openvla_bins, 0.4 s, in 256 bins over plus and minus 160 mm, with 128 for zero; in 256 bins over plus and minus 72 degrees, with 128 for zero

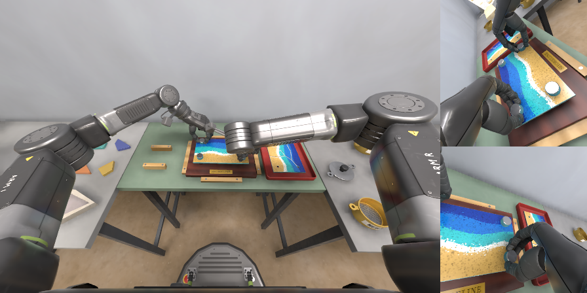R 89 37 578, 0 67 75, 54 -63 56, 16, tips 14 30 124, 25 61 126, 6 62 125, -10 43 56, -22 42 51. L -79 -29 635, 0 66 75, -100 0 -1, 16, tips 16 -31 124, 24 -61 126, 6 -63 125, -10 -43 56, -22 -42 51. Base. Head 0 46. Camera 522, 0 -66 -75

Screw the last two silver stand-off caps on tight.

127 128 127 129 171 176 3 128 128 128 128 128 128 128 128 128 128 128 128 128 128 128 128 128 128 128 171 176 3 127 128 129 128 128 128 128 128 128 128 128 128 128 128 128 128 128 128 128 128
